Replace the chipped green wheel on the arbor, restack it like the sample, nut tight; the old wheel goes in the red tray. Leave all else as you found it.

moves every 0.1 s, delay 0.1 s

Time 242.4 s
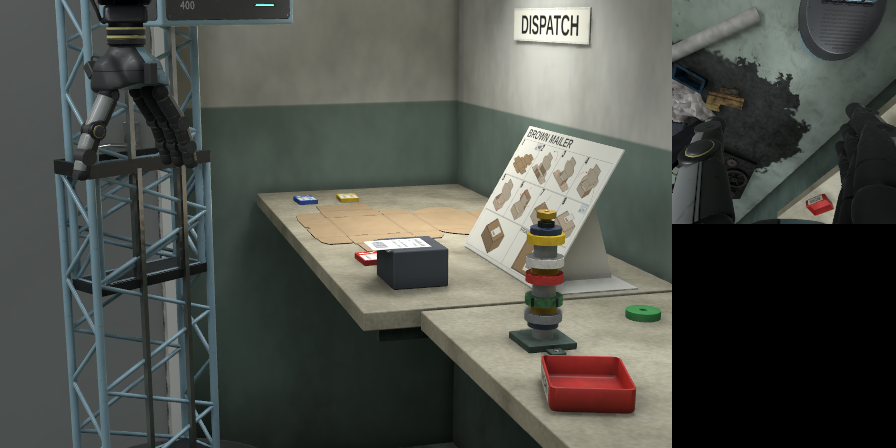C512 R420554643500600499568500573152t500408676i530590678m500590678r470590678e410377686

hold
Ri500503499r500503499
Ri500513494r500513494
Ri500520490r500520490
Ri500528482r500528482
Ri500522485r500522485
Ri500515489r500515489
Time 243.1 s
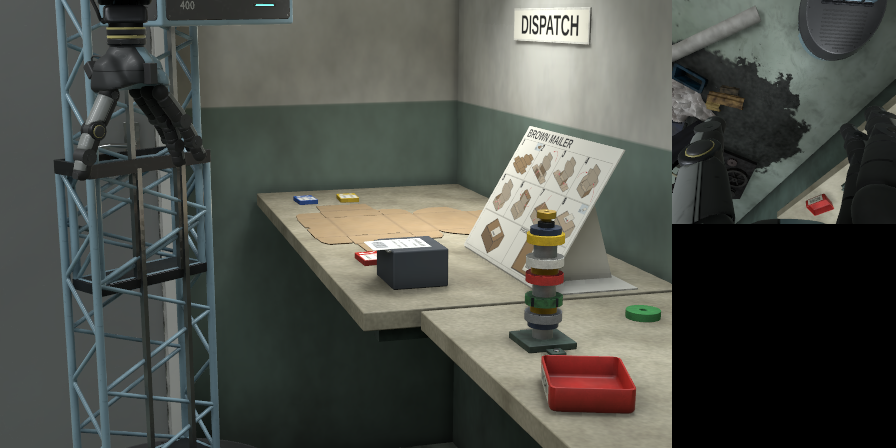C512 R420554643500600499568500573152t500407676i530618663m500590678r470618663e410377686

Ri500507494r500507494
hold
hold
R504500504500503500500t500504500m500497500
R509499509500507500500t500507500m500493500
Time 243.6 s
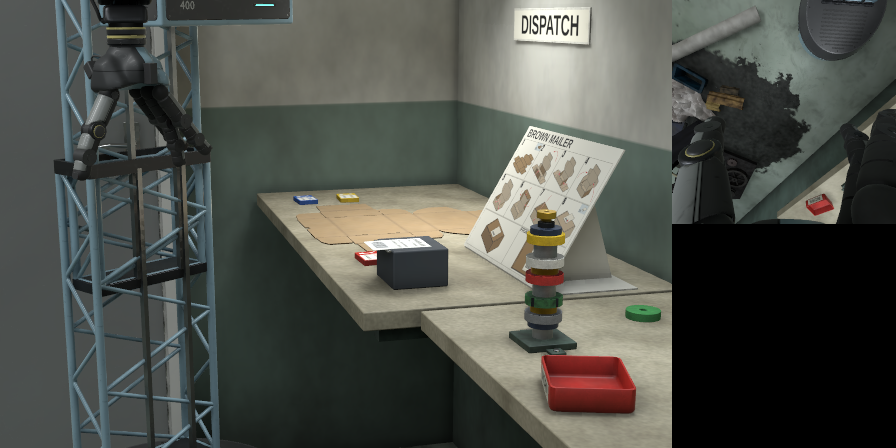C512 R420554643500600499569500573152t500407676i530621660m500590678r470621660e410377686

R518498517500512500500t500510500m500490500
R526498526500518500500t500511500m500490500
R533498533500523500500t500510499m500490499
R537498537500527500500t500508499m500490499
R539497538500528501500t500506499m500489499
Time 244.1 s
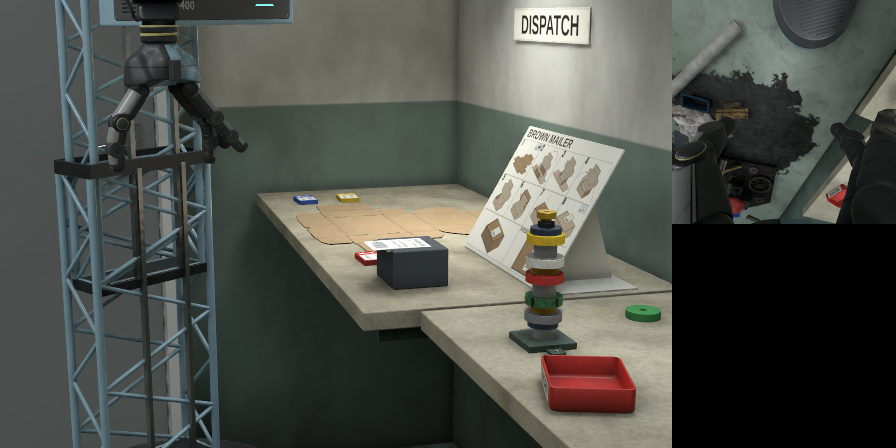C512 R435553658501600499591500542127t500423676i530621661m500573678r470621661e427373691

R540498539501528501500t500506500m500489500
R540498539501528500500t500507500m500489500
R539498538500528500500t500508500m500489500
R539497538500528500500t500508500m500489500
R539498539500528500500t500509500m500489500
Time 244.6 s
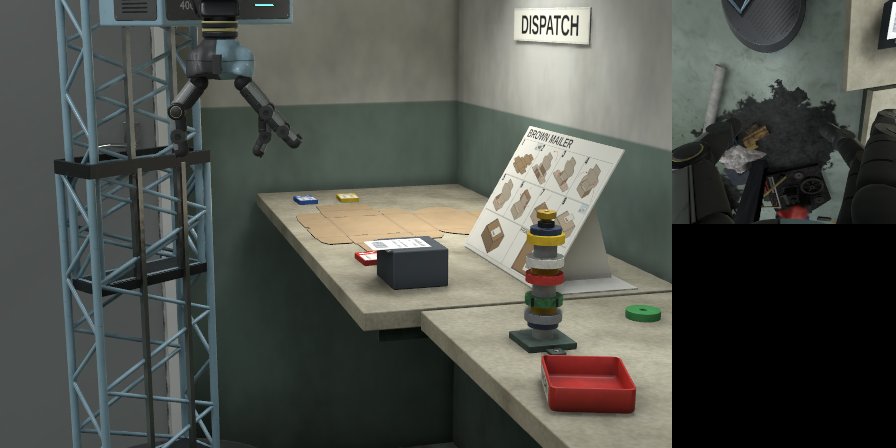C512 R456552678500600499600500490101t500432676i530621661m500557678r470621661e451369701

R539498539500528500500t500509500m500488500
R539497539501528500500t500509500m500488500
R540497538500528499500t500509500m500488500
R539498538500528499500t500509500m500488500
R538498538500528500500t500509500m500495500
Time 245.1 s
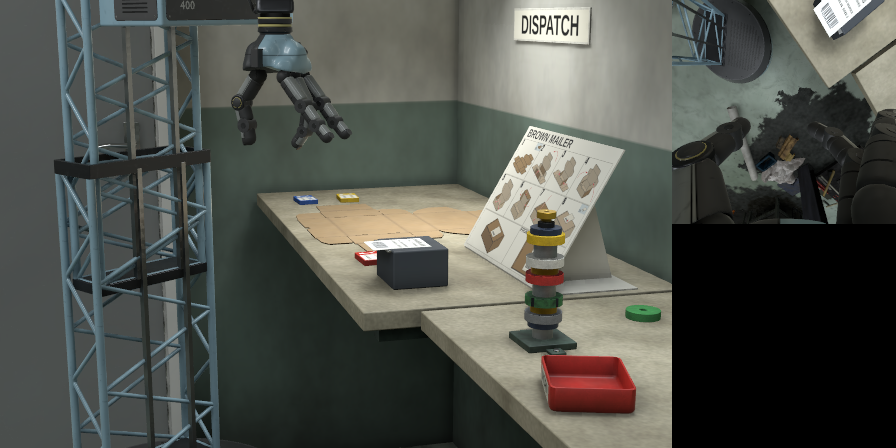C512 R477550699500600499580499440072t500444676i530621661m500539678r470621661e471367715

R538498537501527500500t500509500m500495500
R538498537501526500500t500510500
R536498536500526500500t500512500e528499537
R535498535500526500500t500512500e524499537
R536497536500527499500t500507499i500503497m500488498r500503497e523499539
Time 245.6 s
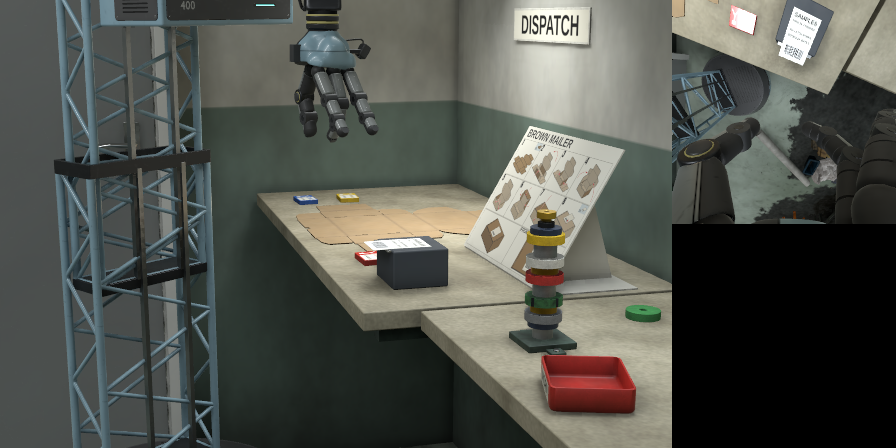C512 R497550718499600500542500409053t500458676i530621661m500535678r470621661e488367736

R537497536500526500500t500501500i500504496m500500501r500504496e523500542
R536498534500525500500t500502500m500502501e521501542
R537498535500527500500t500502500m500506501e519502545
R536498535499526500500e516502544
R534498534500525500500e514503541
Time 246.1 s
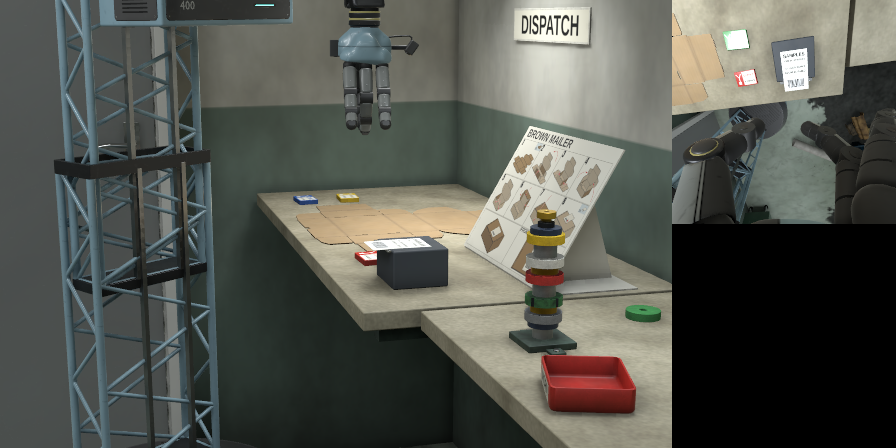C512 R517548737499600499495499400049t500462676i530620661m500534678r470620661e500367759

R533498533500525500500e512503539
R534498533500525499500e509504537
R534498533500525499500e508504536
R534498533500525500500e507505534
R534498533499525500500e507507536
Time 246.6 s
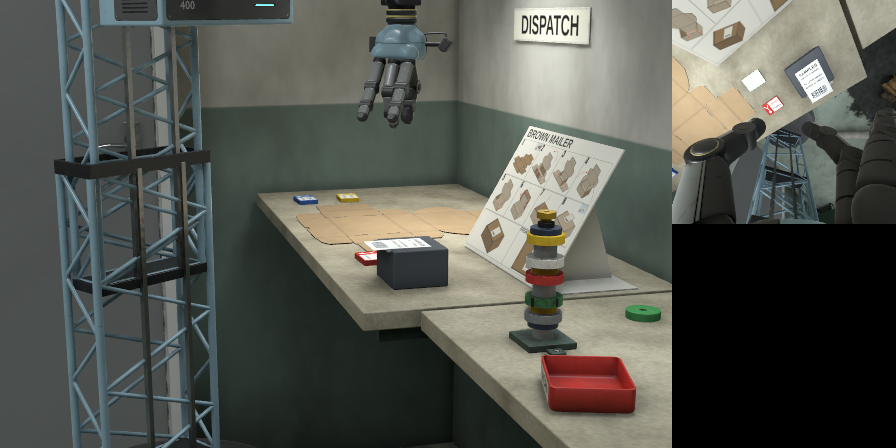C512 R533547753500600500454500411049t500463676i530620661m500535678r470620661e504369776

R534499533499525500500e506509543
R534498533500525499500e506511547
R536498535500526499500e505514550
R537498536500527500500e504517551
R539498537500528500500e502519551
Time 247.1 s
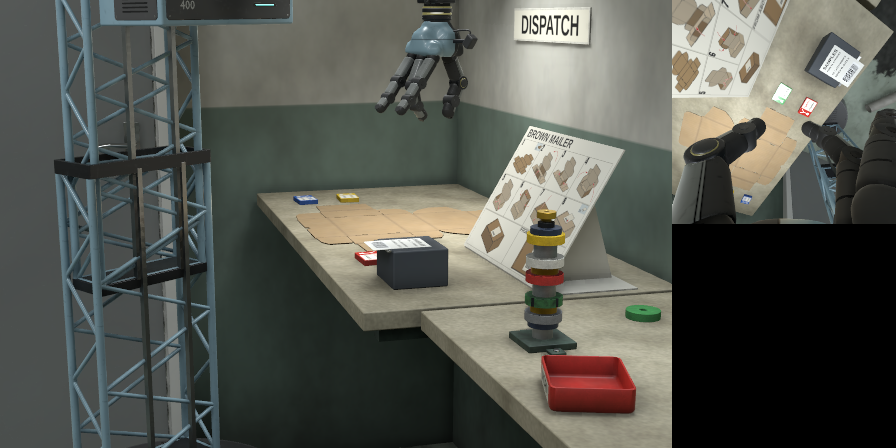C512 R554546773499600500415500447049t500463676i530620661m500535678r470620661e509377806

R539498538499528499500e501520549
R536498536499526499500
R531498531500523499500e499521540
R524499523500518499500e499519532
R516499515500512500500
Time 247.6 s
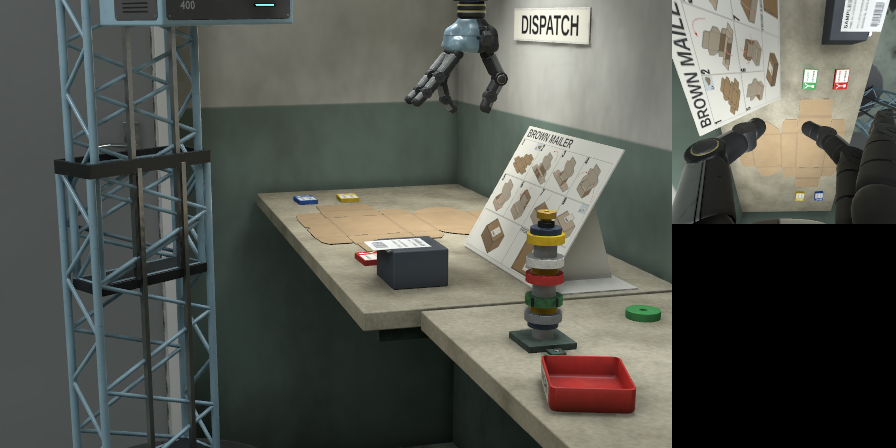C512 R572545791500600500401500489049t500463676i530620661m500535678r470620661e509388829

R509499507500506500500
hold
R500500500
hold
hold
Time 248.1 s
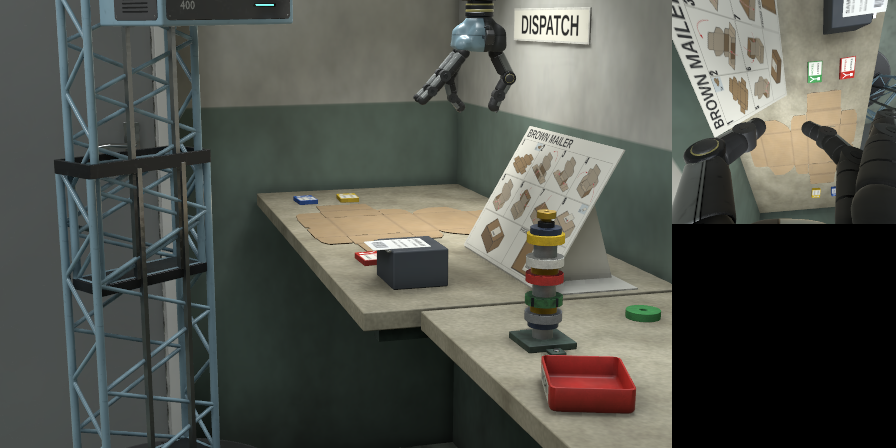C512 R575545793499600500400499495049t500463676i530620661m500535678r470620661e509390831

B500500493
B500500480
R500500498 B500500468
R500500497 B500500468
B500500479
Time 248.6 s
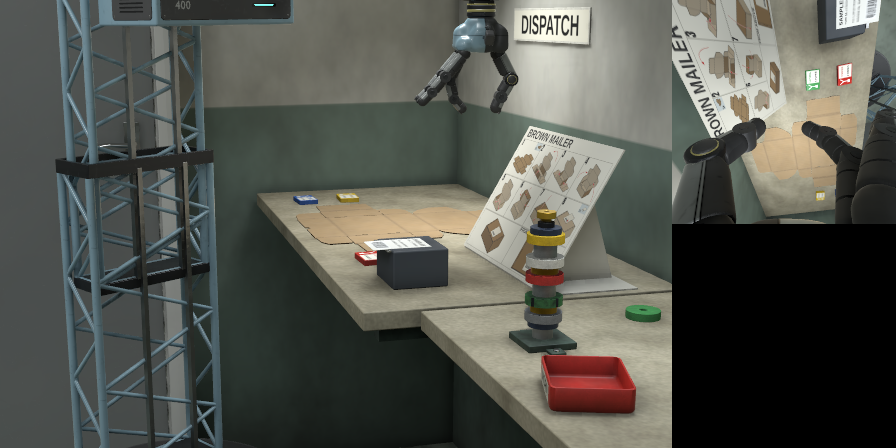C512 R574545780500600500400500502049t500463676i530620661m500535678r470620661e512390823

B503500489
R499499503 B512500488
B524500477
R502501495 B536499463
B546498452
